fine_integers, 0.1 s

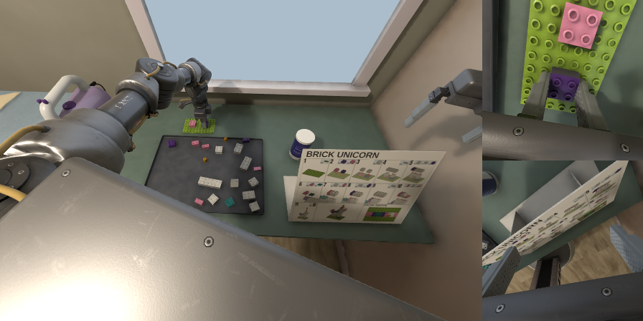R 543 -287 387, 0 0 -100, 0 -100 0, 110. L 627 446 24, 0 0 -100, 93 36 0, 30. Head 23 58. Camera 113 27 692, 48 20 -85, 39 -92 0
54299,-28718,38674,-31411,-1,10,11000,62727,44591,2384,-17696,-25900,-24,3035,3999,10186

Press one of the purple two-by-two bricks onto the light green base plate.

54324,-28713,38703,-31413,-2,8,11000,62723,44583,2364,-17713,-25908,7,2479,3992,10186
